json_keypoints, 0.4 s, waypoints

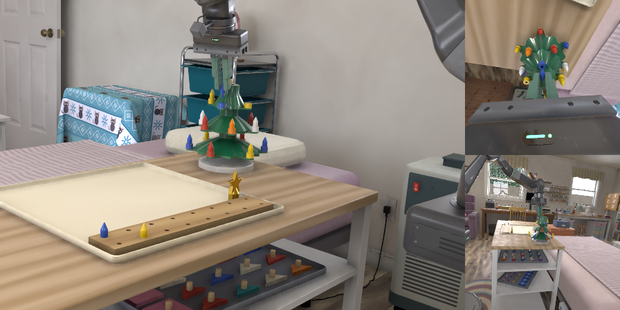R 654 127 998, 10 -23 -97, 92 40 0, 10. Base. Camera -381 1074 1158, 70 -67 -22, -68 -73 6
{"arm": {"points": [641.8, 154.4, 1114.0, 639.8, 120.9, 997.8, 667.5, 132.9, 997.8]}, "base": [0.0, 0.0, 0.000]}

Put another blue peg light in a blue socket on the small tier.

{"arm": {"points": [641.3, 155.3, 1100.7, 640.2, 122.2, 984.5, 666.1, 133.4, 984.5]}, "base": [0.1, 0.2, 0.000]}
